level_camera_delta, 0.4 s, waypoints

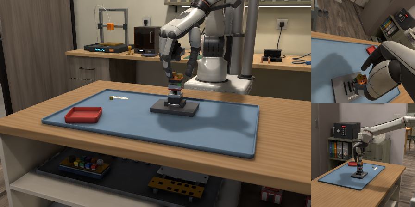R 75 173 872, -1 100 0, -88 -1 -48, 27, tips 22 33 177, 21 101 179, 9 61 106, -14 57 94, -30 55 85. Base. Camera 312, 0 30 95, 100 -1 0

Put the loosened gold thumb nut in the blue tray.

R500500500500500500492t499505500i500493500m500500500r500500500l500501499 B500500500
